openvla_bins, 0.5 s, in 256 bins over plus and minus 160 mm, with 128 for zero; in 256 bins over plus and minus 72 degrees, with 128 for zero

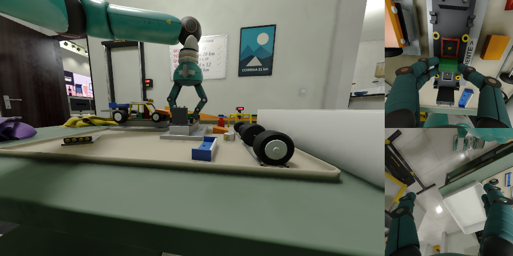R 304 -232 -95, 0 99 15, -83 -9 56, 126, tips 0 -75 146, 12 74 147, -12 74 147. L -17 -45 404, -3 99 13, 99 5 -15, 34, tips 0 25 144, 12 -26 146, -12 -26 146. Base. Head 34 9. Camera 934, 0 -99 -15

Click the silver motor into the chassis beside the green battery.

128 128 128 128 128 128 255 128 128 128 128 128 128 128 128 128 129 121 127 128 128 128 93 128 133 129 128 125 128 128 125 129 128 128 128 128 128
